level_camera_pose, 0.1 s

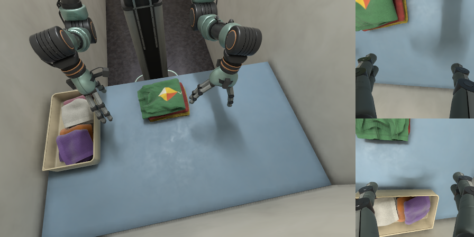R -267 537 295, 19 97 -18, 32 -23 -92, 126, tips 0 -76 145, 12 74 147, -12 73 146. L 126 548 311, -19 95 -23, 98 19 -4, 126, tips 0 75 146, 12 -74 147, -12 -74 146. Base. Camera 760, 0 92 40, 100 0 0
R433634324519597482532477408126t500500500i500500500m500500500 L531637328481595477598519496126t500500500i500500500m500500500 B500500500

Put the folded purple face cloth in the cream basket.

done
